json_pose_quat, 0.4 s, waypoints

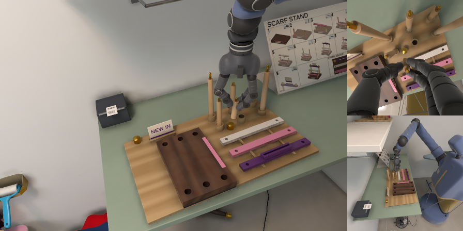R 673 -49 150, 8 2 -100, -31 -95 -5, 5, tips 0 -15 176, 15 12 178, -15 12 178. Base. Camera 90 203 607, 78 -7 -62, -19 -97 -12
{"arm": {"position": [0.673, -0.049, 0.150], "rotation": [0.018, -0.986, 0.160, -0.038], "gripper": 0.005, "thumb": [0.000, -0.015, 0.176], "index": [0.015, 0.012, 0.178], "middle": [-0.015, 0.012, 0.178]}, "base": [0.000, 0.000, 0.000]}

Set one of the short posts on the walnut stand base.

{"arm": {"position": [0.669, 0.032, 0.141], "rotation": [0.007, -0.986, 0.166, -0.029], "gripper": 0.000, "thumb": [0.000, -0.007, 0.173], "index": [0.015, 0.007, 0.176], "middle": [-0.015, 0.006, 0.175]}}
